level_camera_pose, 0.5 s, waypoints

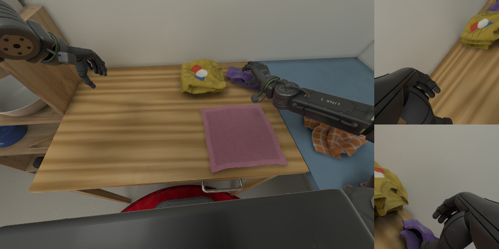R 251 410 509, -19 74 64, -21 -67 71, 40, tips 13 13 104, 17 65 105, 3 66 105, -10 66 102, -23 68 92. L -269 293 352, 0 100 0, -20 0 -98, 44, tips 12 -11 104, 18 -68 106, 3 -68 105, -10 -68 102, -23 -70 92. Base. Head -6 57. Camera 1265, 0 84 54, 100 0 0
R563603377481574564479433571040t500500500i500500500m500500500r500500500l500500500 L433573338500600500480500402044t500500500i500500500m500500500r500500500l500500500 B500500500 E500500

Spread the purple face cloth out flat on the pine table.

R561608380479568570480427565040 E500499
